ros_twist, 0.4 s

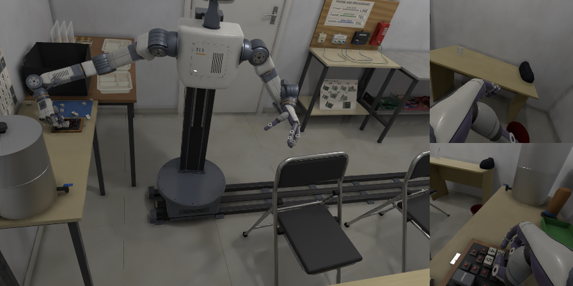R 179 -667 27, 1 49 -87, 99 11 7, 6, tips 18 33 106, 18 62 109, 7 45 63, -10 43 56, -22 42 51. L 494 263 275, 52 -65 -56, -81 -58 -7, 96, tips 15 12 123, 21 -106 124, 4 -106 125, -13 -107 122, -28 -104 102. Base. Camera 1414 -154 955, -77 15 -62, 8 99 13

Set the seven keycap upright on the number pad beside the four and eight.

right_twist: {linear: {x: 0.001, y: 0.001, z: 0.008}, angular: {x: 0.00, y: 0.00, z: 0.00}}
right_gripper: {position: 0.007}
right_thumb: {thumb_x: 0.000, thumb_y: 0.000, thumb_z: -0.001}
right_index: {index_x: 0.000, index_y: 0.002, index_z: -0.001}
right_middle: {middle_x: 0.000, middle_y: -0.002, middle_z: 0.011}
right_ring: {ring_x: 0.001, ring_y: -0.004, ring_z: 0.008}
right_little: {little_x: -0.001, little_y: -0.002, little_z: 0.007}
left_twist: {linear: {x: 0.000, y: 0.000, z: 0.000}, angular: {x: 0.00, y: 0.00, z: 0.00}}
left_gripper: {position: 0.096}
left_thumb: {thumb_x: 0.000, thumb_y: 0.000, thumb_z: 0.000}
left_index: {index_x: 0.000, index_y: 0.000, index_z: 0.000}
left_middle: {middle_x: 0.000, middle_y: 0.000, middle_z: 0.000}
left_ring: {ring_x: 0.000, ring_y: 0.000, ring_z: 0.000}
left_little: {little_x: 0.000, little_y: 0.000, little_z: 0.000}
cmd_vel: {linear: {x: 0.000, y: 0.000}, angular: {z: 0.000}}
